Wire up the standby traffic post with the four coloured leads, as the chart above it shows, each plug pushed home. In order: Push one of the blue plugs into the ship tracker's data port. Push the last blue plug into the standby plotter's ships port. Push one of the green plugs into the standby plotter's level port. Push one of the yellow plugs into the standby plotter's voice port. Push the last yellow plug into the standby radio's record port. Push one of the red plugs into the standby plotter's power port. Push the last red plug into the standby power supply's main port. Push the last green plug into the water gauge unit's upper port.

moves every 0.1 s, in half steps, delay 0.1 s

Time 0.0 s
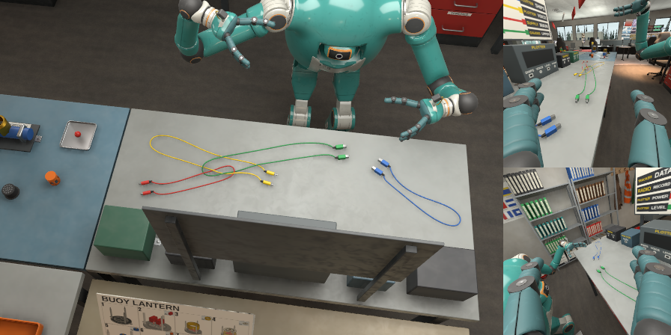C564 R500777489585515450448522418126t500425646i512574647m488574647e442840537 L613831456402506481481507598126t500575645i512426647m488426647e677879522

hold
R501494502 L500492500e506490501
R501478504498500501500e504482492 L500476500498500501500e514472505
R499460506497500500500e508468487 L501460502497500500500e517450507
R499448506497500500500e507456490 L501446502e517438507
R499442506e505446494 L500438503497500500500e515434504
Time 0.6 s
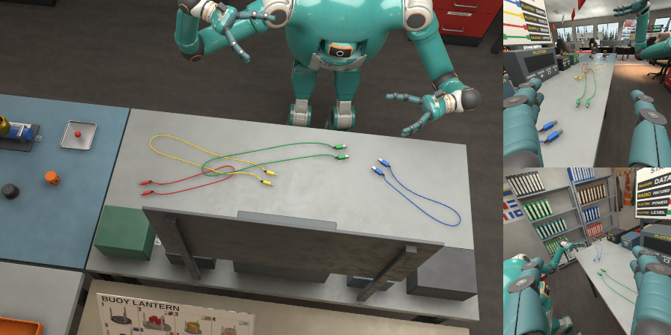C564 R500771490585514450448520417126t500425646i512574647m488574647e443836536 L613824456402506481481509598126t500575645i512426647m488426647e680873522

R500448503e506450501 L500448503e510440507
R501458502e508458504 L500460500e505446514
R500464500e510464507 L500464500e503446515
R498470497e511466512 L500470500503500500500e503448518
R499482491503502500500e513476518 L500484497e501452522
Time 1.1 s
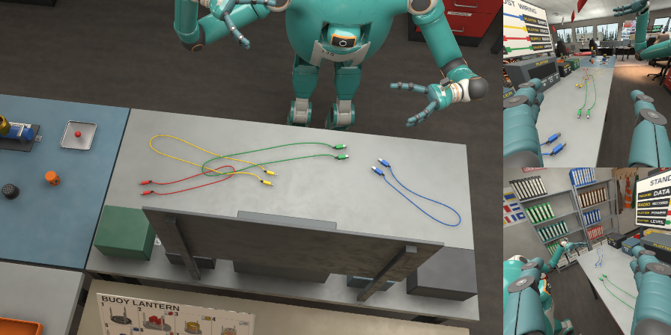C564 R500757491585514450448520417126t500425646i512574647m488574647e445823536 L613810457402506481481510598126t500575645i512426647m488426647e682856524

R499500488504502499500e511490515 L499504496504500499500e501472519
R500508490 L500512497e503490510
hold
hold
hold
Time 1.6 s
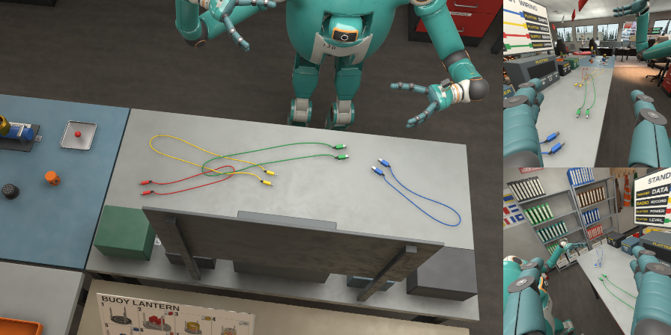C564 R500757489585515450448522418126t500425646i512574647m488574647e447820538 L613811456402506481481507598126t500575645i512426647m488426647e683850528

R500496503 L500492500t500497500i500504500m500504500
L500490500t500488500i500512500m500512500
Lt500488500i500512500m500512500
Lt500489500i500511500m500511500
Lt500493500i500511500m500511500
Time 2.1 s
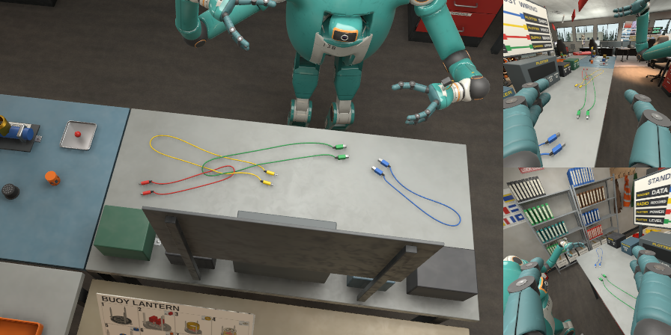C564 R500757489585515450447522418126t500425646i512574647m488574647e447820538 L613810456402506481481507598109t500564646i512438647m488438647e683849527

Lt500494500i500511500m500511500
Lt500495500i500511500m500511500
Lt500494500i500511500m500511500
Lt500493500i500511500m500511500 B501499500
Lt500492500i500511500m500511500 B502496500
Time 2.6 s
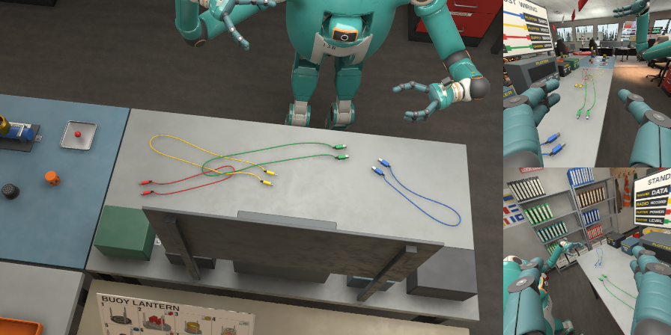C564 R500757489585515450447522418126t500425646i512574647m488574647e447820538 L613810456402506481481507598085t500555646i512453647m488453647e683849527

Lt500491500i500512500m500512500 B504492499
L497498500t500491500i500512500m500512500 B506489498
Lt500491500i500512500m500512500 B508486498
Lt500491500i500512500m500512500 B510484498
Lt500490500i500513500m500513500 B511481498
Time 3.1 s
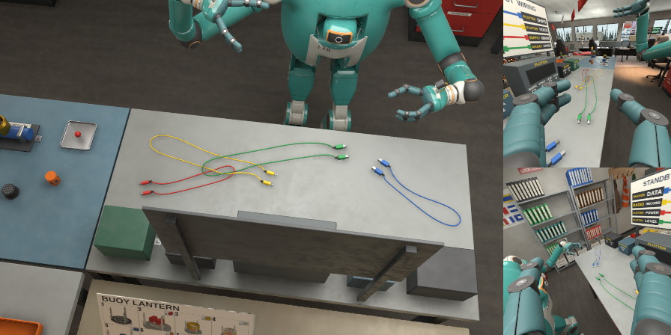C564 R493757486585515449447522418126t500425646i512574647m488574647e440820536 L606810453402506481482507598053t500541646i512471647m488471647e676849523

Lt500488500i500506500m500506500 B513478498
Lt500488500i500506500m500506500 B514475498
Lt500487500 B515473497
Lt500496499i500504499m500504499 B517471496
Lt500484494i500514495m500514495 B518469496
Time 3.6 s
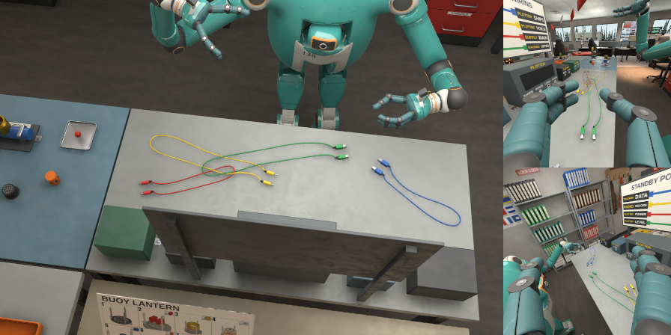C564 R477757480584515448446522419126t500425646i512574647m488574647e425820530 L590810445402506483483507598027t500525646i512481647m488481647e661849515

Lt500496499i500502499m500502499 B519467497
Lt500486496i500509497m500509497 B520465496
Lt500503502i500494502m500494502 B520464496
Lt500502502 B521463496
B522463496
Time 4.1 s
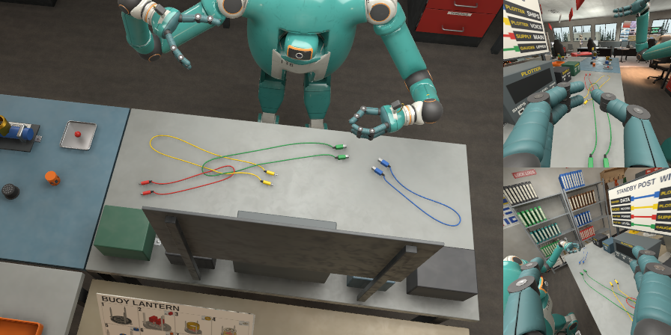C564 R456757471583515447445522419126t500425646i512574647m488574647e405820522 L568810435401506484484507599016t500517644i512485645m488485645e640849504

B522462496
B522461496
B522461495
B521462495
B521463496
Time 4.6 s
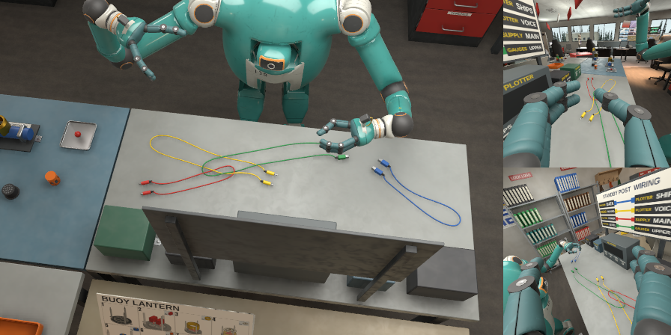C564 R432757462582515445443522420126t500425646i512574647m488574647e382820514 L544810424401506486486507599020t500519645i512482646m488482646e617849491

B521463496
B521464496
B520465496
B519466496
B518468496
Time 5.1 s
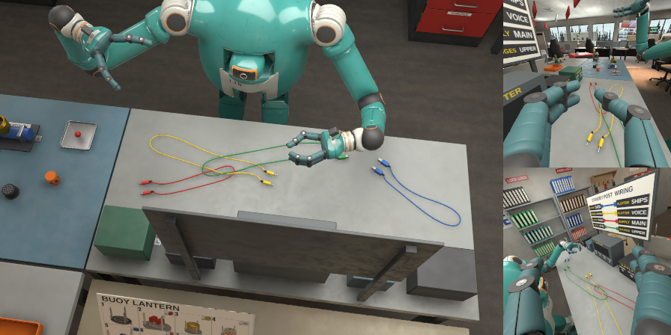C564 R412757455582515444442522421126t500425646i512574647m488574647e365820508 L523810415401506487488507599020t500519645i512482646m488482646e600849483

B517471497
B516473497
B514475497
B513477497
B512480498
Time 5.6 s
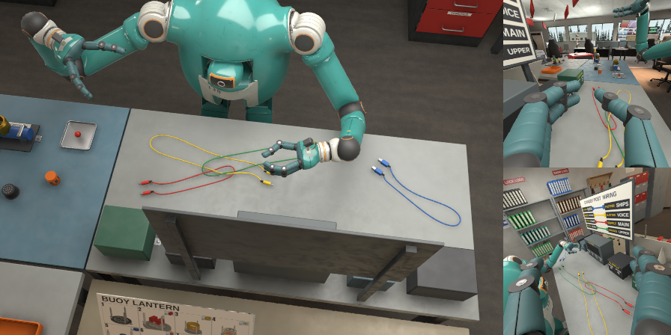C564 R395757449581515443441522422126t500425646i512574647m488574647e347820502 L505810408401506488489507599020t500519645i512482646m488482646e582849474

B510483498
B508486499
B506489499
B505492499
B503495499
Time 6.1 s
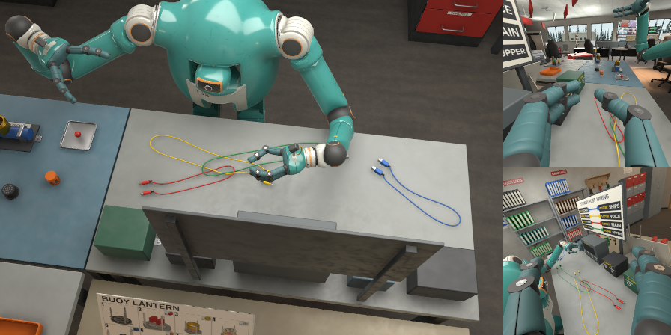C564 R386757446581515443441522422126t500425646i512574647m488574647e338820499 L496810404401506489489507599020t500519645i512482646m488482646e572849469

hold
hold
hold
hold
L497498500503500500500
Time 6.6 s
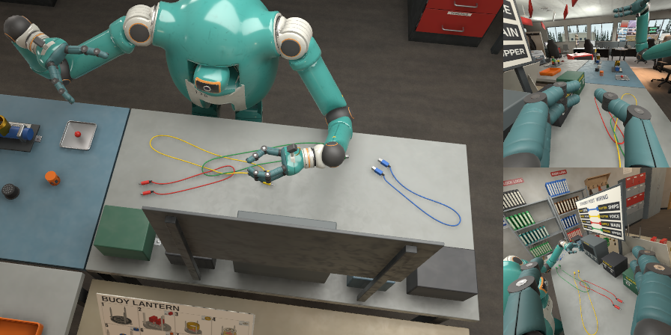C564 R385757446581515443441522422126t500425646i512574647m488574647e336820499 L495810404401506489490507599020t500519645i512482646m488482646e571849469

L498496501504500502500
L497490502507502503500
L495486504511502505500e509492496
L494484505515502507500e512488496
L494482505520502508500e510490497
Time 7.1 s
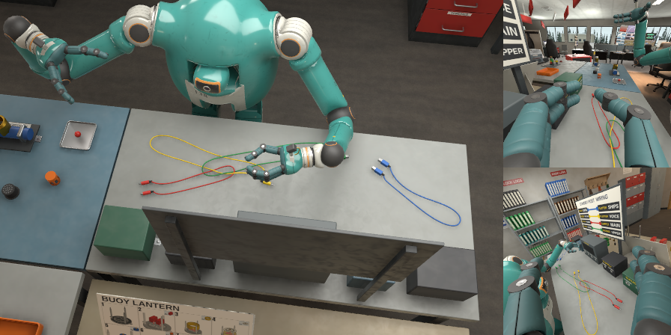C564 R385757446581515443441522422126t500425646i512574647m488574647e336820499 L494807404401504491491498600020t500519645i512482646m488482646e572848468

L492476506523504508500e510486493
L492474506526504508500e513486493
L493472507530504511500e514484492
L491472509534506510500e517482493
L489468508537506510500e517478490
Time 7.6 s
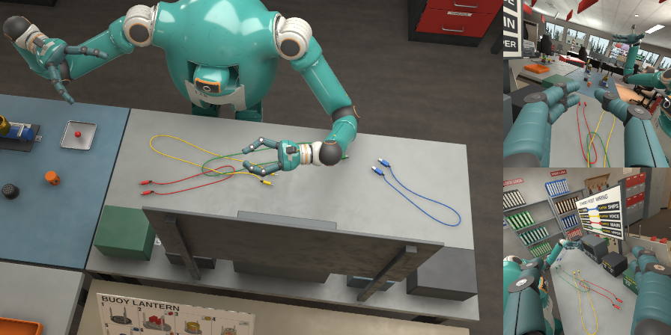C564 R385757445581515443441522422126t500425646i512574647m488574647e336820499 L492800406400498495495474597020t500519645i512482646m488482646e575844466

L489464508543506511500e519476492
L490464507548506512500e519476492
L490464507551508513500e520472493
L492464506554510513500e521470492
L492462503558510512500e521468492
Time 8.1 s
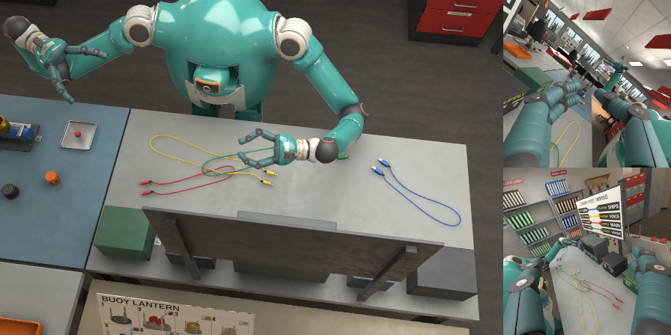C564 R385757446581515443441522422126t500425646i512574647m488574647e336820499 L489789408401487499508432572020t500519645i512482646m488482646e581835463

L493466500564510510500e521466492
L493464497567510511500e523464494
L494468495571510510500e524462495
L496470491576508509500e524460495
L497472485580508511500e523458498
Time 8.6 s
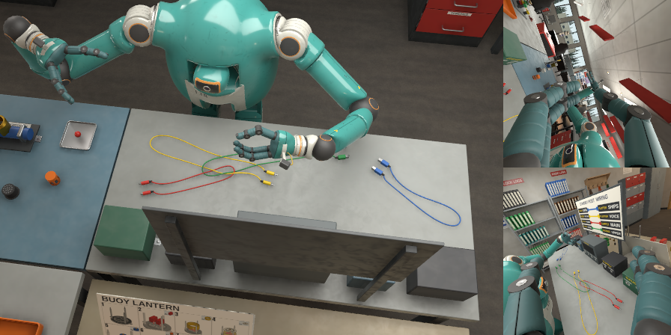C564 R385757446581515443441522422126t500425646i512574647m488574647e336820499 L487780407402478497520404521020t500519645i512482646m488482646e586827461

L497476482583508512500e522456499
L499478478585508512500e522452499
L503486470589506514500
L507492465592504515500
L509496461593502517500
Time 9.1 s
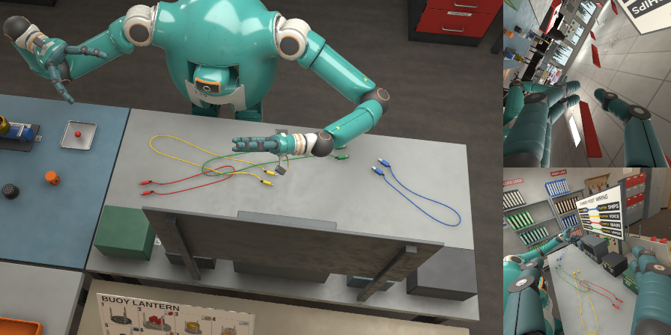C564 R385757446581515443441522422126t500425646i512574647m488574647e336820499 L488775401405473483531423444020t500519645i512482646m488482646e592815461

L512502459594498518500
L517508456596496520500
L522516452597492521500
L530524449598488526500
L538530450597482529500
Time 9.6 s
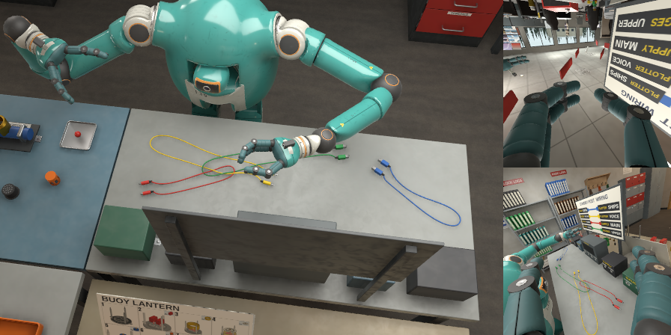C564 R385757446581515443441522422126t500425646i512574647m488574647e336820499 L493777388411482458542504409020t500519645i512482646m488482646e598800463

L545536453597478531500
L552540455593474534500
L560546460590468536500
L567548464587462538500e506448523
L577554469585458542500e505444524
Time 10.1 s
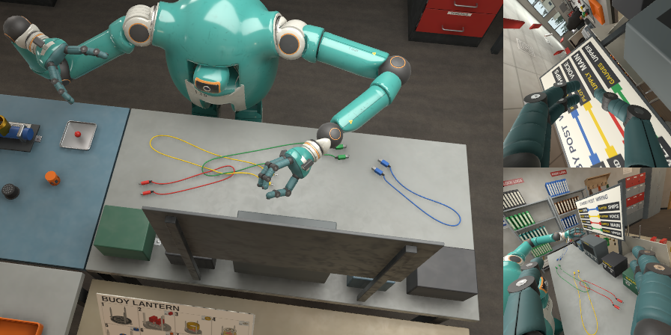C564 R385757446581515443441522422126t500425646i512574647m488574647e336820499 L508789375428506431542583463020t500519645i512482646m488482646e601786468

L584552476579452544500e508450529
L588558486574448545500e505458528
L592550498568444547500e503454532
L596546507563438546500e502454533
L598560516560436546500e498460528
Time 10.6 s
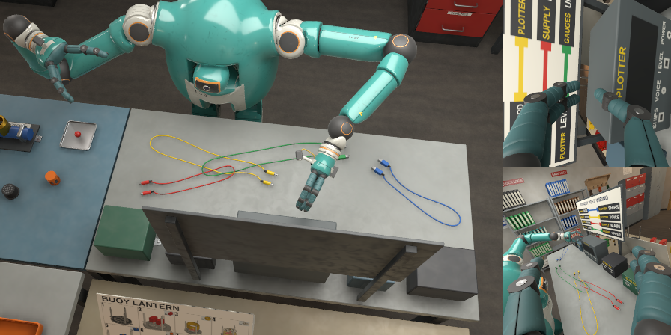C564 R385756446581515443441521422126t500425646i512574647m488574647e337819499 L536806371462539416492589545020t500519645i512482646m488482646e603770478

L596554524554434545500
L595536533548430542500
L592542542544430540500
L590538549538430539500
L584534555534428537500
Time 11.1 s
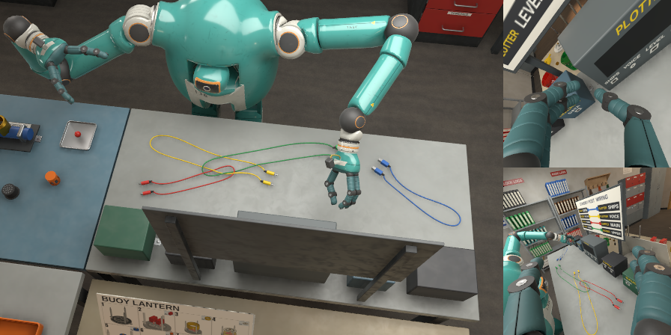C564 R385757446581515443441522422126t500425646i512574647m488574647e336820499 L560818379491563423433553552020t500519645i512482646m488482646e602761486

L578530560530428535500e496476532
L570526563527430530500e498484531
L564520565523434528500
L558520567520436525500
L551516567518438522500
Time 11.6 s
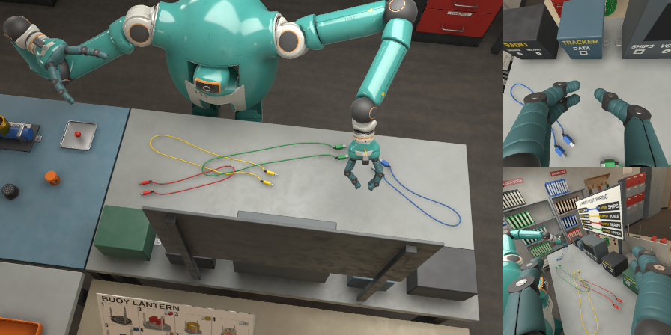C564 R385757446581515443441522422126t500425646i512574647m488574647e336820499 L583826400515583446401516497020t500519645i512482646m488482646e600752497

L543514563517440520500e496486525
L536510560514444519500e496490525
L532508558512448516500e495488524
L527506555511454512500e494488519
L522504551510458510500e494490519
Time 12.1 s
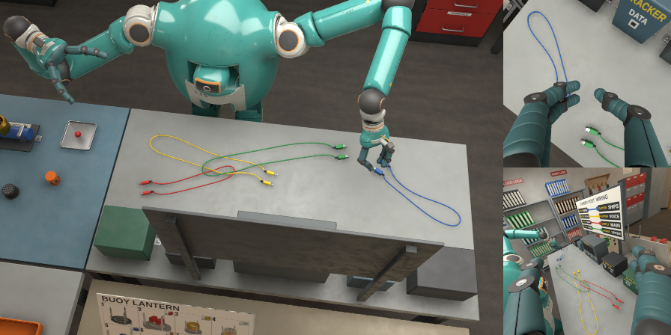C564 R385756446581515443441522422126t500425646i512574647m488574647e336820499 L593829417523591467414503449020t500519645i512482646m488482646e598748504

L517504544510462510500e494494516
L514504539509468509500e495494514
L511502532505472506500e497494512
L507500527504478505500
L505502521505484504500
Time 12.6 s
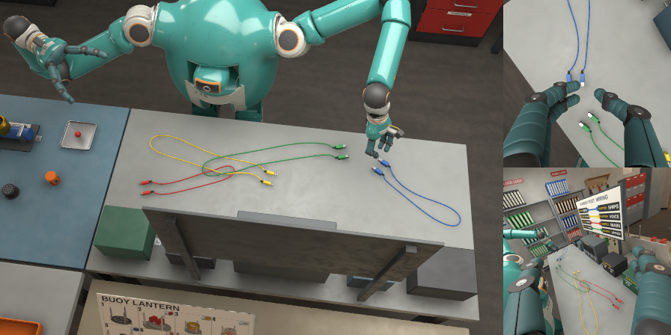C564 R385756446581515443441522422126t500425646i512574647m488574647e336820499 L596830427524595478431500427020t500519645i512482646m488482646e597747507

L503502515504488502500
L503500508501492502500
hold
hold
hold
L505514494506500505500
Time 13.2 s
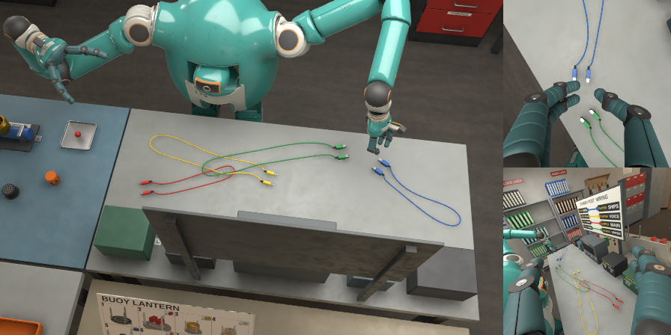C564 R385757446581515443441522422126t500425646i512574647m488574647e336820499 L597830430523596482437501422020t500519645i512482646m488482646e596746508

L511532487513500511500
L519554479521500519500
L525570472528500525500
L525576472528500525500
L521568475525500521500
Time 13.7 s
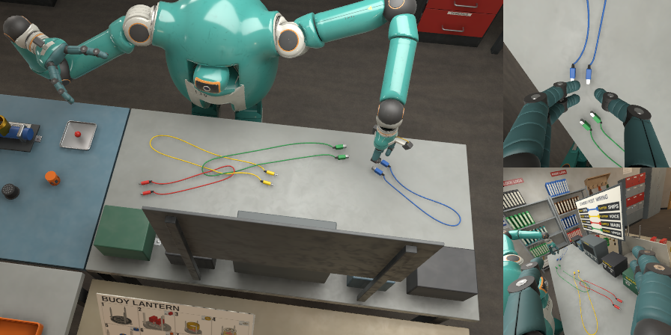C564 R385757446581515443441522422126t500425646i512574647m488574647e336820499 L600841426510599497437504422020t500519645i512482646m488482646e601754496

L514552482518500514500
L509536491509500509500
L505522496
L502512499
L500506500
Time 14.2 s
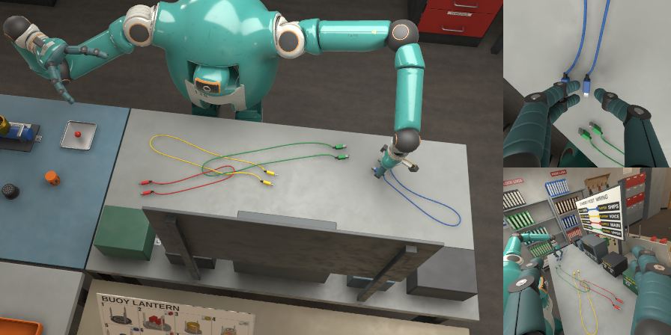C564 R385757446581515443441522422126t500425646i512574647m488574647e336820499 L603854422497599511436507423020t500519645i512482646m488482646e603766484

L500502500
hold
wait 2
L500502500
L500506500500502500500
L501508502
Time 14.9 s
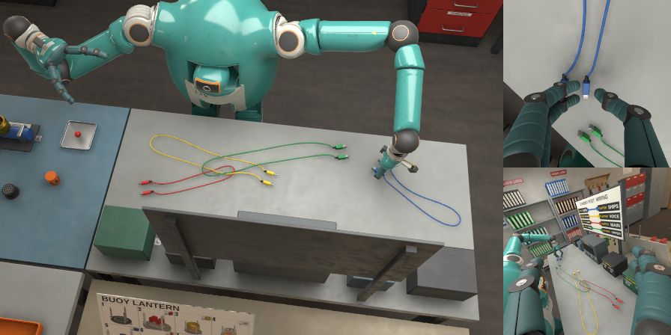C564 R385757446581515443441522422126t500425646i512574647m488574647e336820499 L603855422497599511436507423020t500519645i512482646m488482646e603766484

L503510500
L502510499
L500510500503502500500
L501510502
L501510502
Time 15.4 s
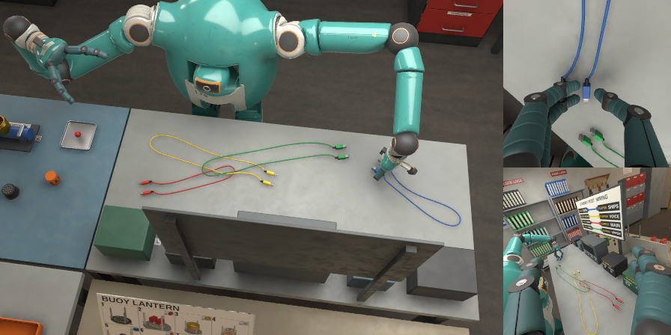C564 R385757446581515443441522422126t500425646i512574647m488574647e336820499 L603858422497599512435508424020t500519645i512482646m488482646e603767483

L500510500
L500510500
L500510500
L500510500
L500508500
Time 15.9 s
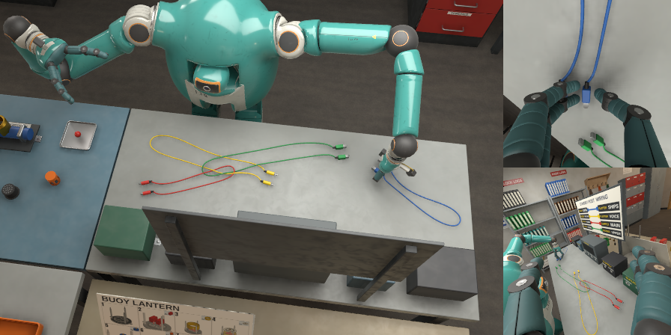C564 R385757446581515443441522422126t500425646i512574647m488574647e336820499 L604861422497599512435508424020t500519645i512482646m488482646e604769482

L500506500
L500506500
L501510502t500501500
L500500500
Lt500502501
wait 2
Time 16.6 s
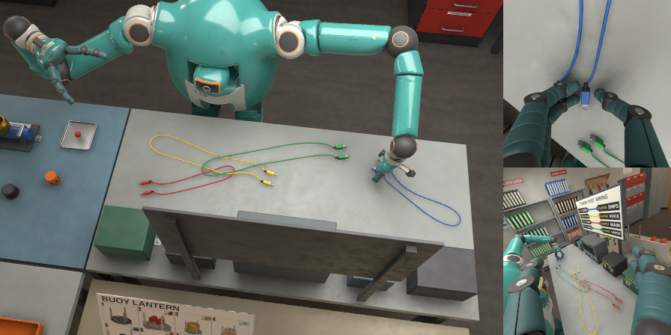C564 R385757446581515443441522422126t500425646i512574647m488574647e336820499 L603862422497599512435507424020t500519645i512482646m488482646e604769482

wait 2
L501502502t500496500i500504500m500504500
L501504502
Lt500495500i500504500m500504500
Lt500495500i500504500m500504500
Lt500495500i500504500m500504500
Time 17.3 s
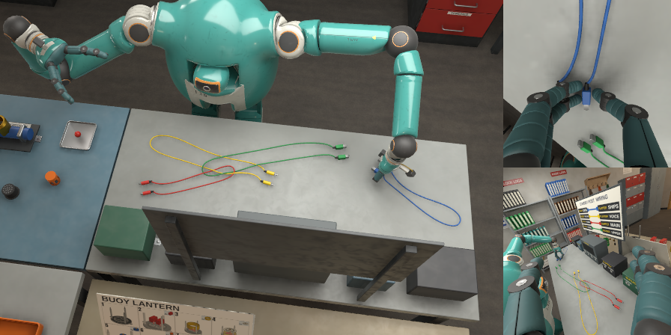C564 R385757446581515443441522422126t500425646i512574647m488574647e336820499 L603862422497599512435507424013t500515645i512486646m488485646e604769482

Lt500495500i500504500m500504500
Lt500501500i500504500m500499500
L501504502t500499500i500501500m500501500
Lt500495498i500503499m500505499
L501498502t500487495i500507497m500511496
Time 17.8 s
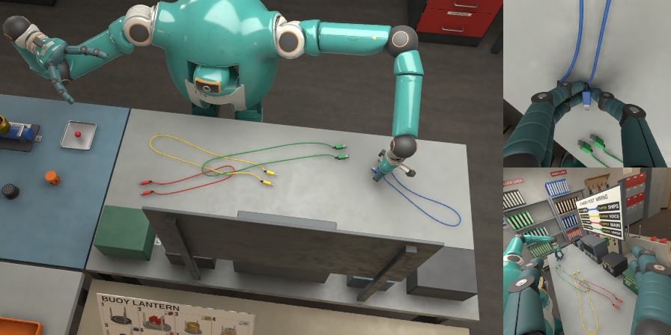C564 R385757446581515443441522422126t500425646i512574647m488574647e336820499 L603862422497599512435507424009t500514646i512489647m488486647e604769482

L500490500500502500500t500480490i500514493m500516493
L498476497498510497500t500478488i500517492m500518492
L495466494495520494500
L492464486495538489500t500479489
L490466480494552485500
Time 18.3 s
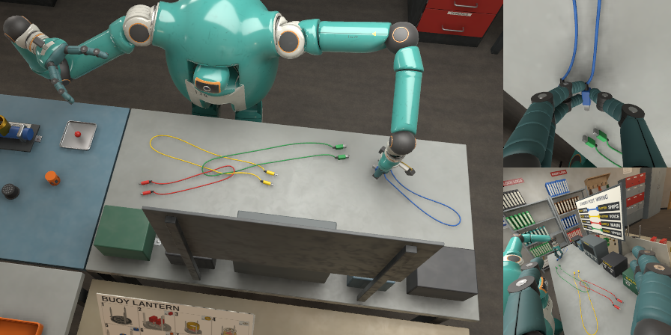C564 R385757446581515443441522422126t500425646i512574647m488574647e336820499 L603855421504600509424509436005t500511645i512490646m488488647e603766484

L488476477496562481500
L487484475498566480500
L487492475499566478500
L487496475502566476500
L487498475507564475500
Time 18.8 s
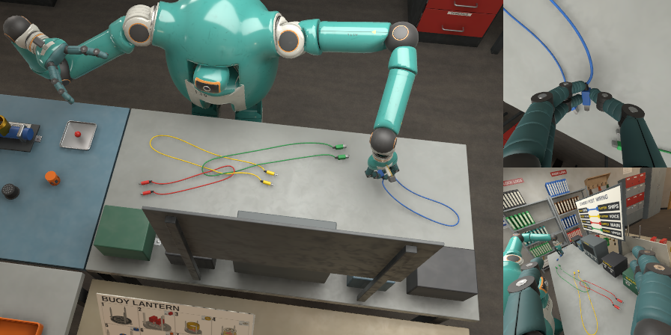C564 R385757446581515443441522422126t500425646i512574647m488574647e336820499 L600851415524597500404524485005t500511645i512490646m488488647e603766483

L487498475511564475500
L488496477515564472500
L487496475517562473500
L487498475521560475500
L488498474526560474500
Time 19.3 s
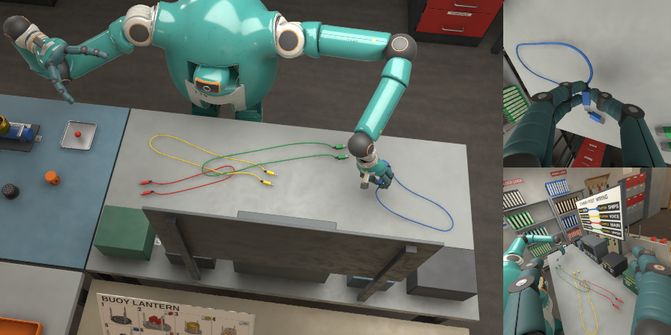C564 R385757446581515443441522422126t500425646i512574647m488574647e336820499 L597850407546588490426544551005t500511645i512490646m488488647e602773475

L488498474527558473500
L488498474529556472500e488522462
L490498475533556471500e485518462
L487498475536554471500
L488494474539550472500
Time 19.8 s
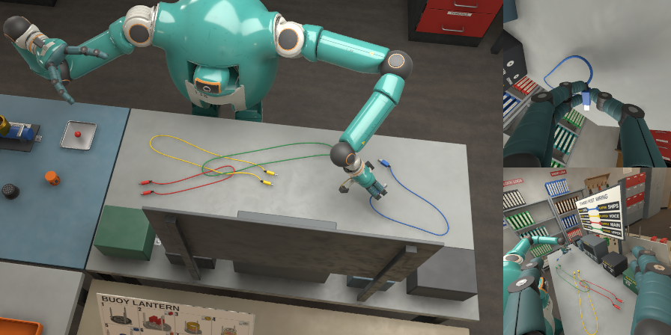C564 R385756446581515443441521422126t500425646i512574647m488574647e336819499 L594848399562577486477535591005t500511645i512490646m488488647e599779465

L488502477542550472500
L488498474543548471500
L488498474545546473500
L488500474546546472500
L488498474547544469500
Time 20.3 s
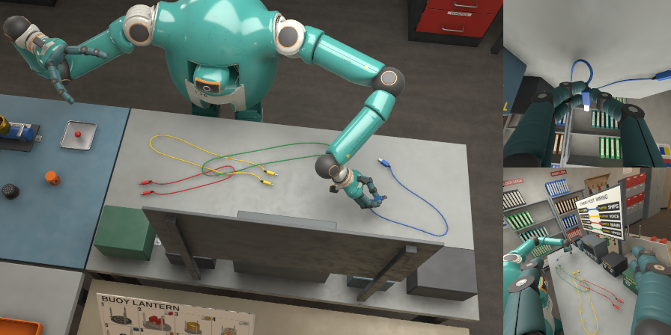C564 R385757446581515443441522422126t500425646i512574647m488574647e336820499 L592848393573566485521499598005t500511645i512490646m488488647e594784457

L488498474548542468500
L488498474548540468500
L488498474547538466500
L490498475549536465500e467504465
L490500475551532465500
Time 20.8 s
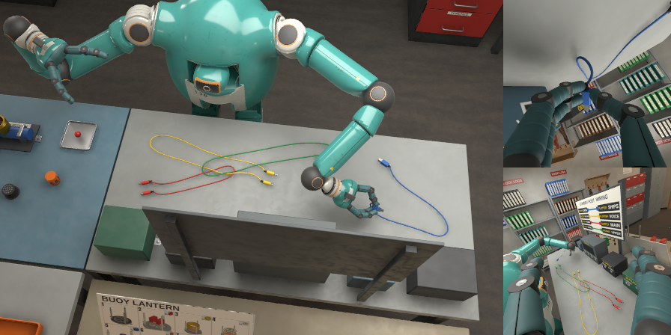C564 R385757446581515443441522422126t500425646i512574647m488574647e336820499 L589847385585549481546447571005t500511645i512490646m488488647e587788447

L488502474553530464500
L488508474556528465500
L488514474556524465500
L490522475555522463500
L490528475551520465500
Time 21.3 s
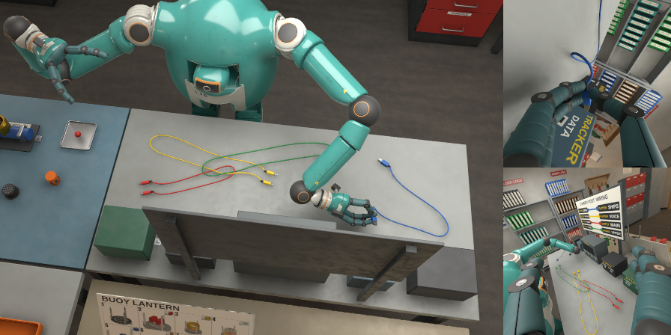C564 R385757446581515443441522422126t500425646i512574647m488574647e336820499 L586848378593528478533408521005t500511645i512490646m488488647e576791437

L491526474542514472500
L493520473529508482500
L496512481516504491500
L496508488
hold
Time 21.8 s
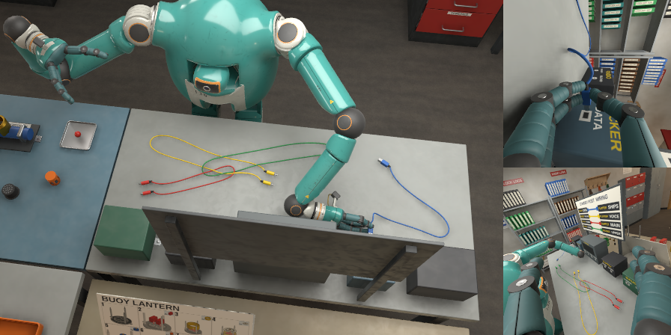C564 R385757446581515443441522422126t500425646i512574647m488574647e336820499 L584853372596517476515402490005t500511645i512490646m488488647e566797431

L500502500500500500500
hold
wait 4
L500500497
L501500494501500502500
L499500491501498502500
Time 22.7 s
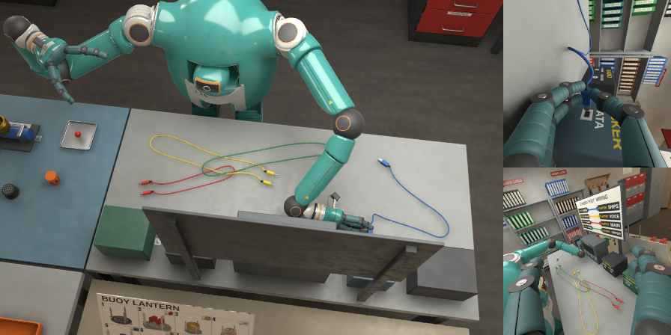C564 R385757446581515443441522422126t500425646i512574647m488574647e336820499 L584854371596517476515402490005t500511645i512490646m488488647e565798431

L500500490501498502500
L499502488501498502500
L499500488
L500500490
L500500493
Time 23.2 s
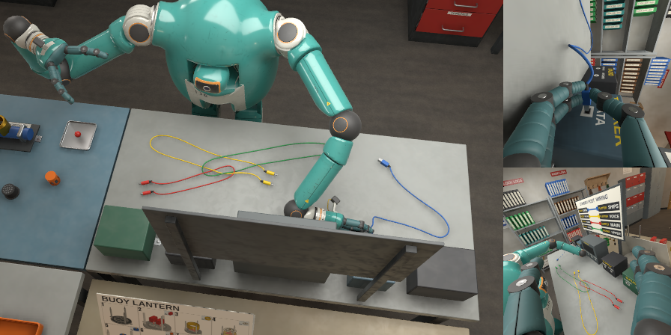C564 R385757446581515443441522422126t500425646i512574647m488574647e336820499 L584854368596518478517402490005t500511645i512490646m488488647e563799430

L499500491
L499500491501500502500
L499500491
L499500491
L499500488498502501500
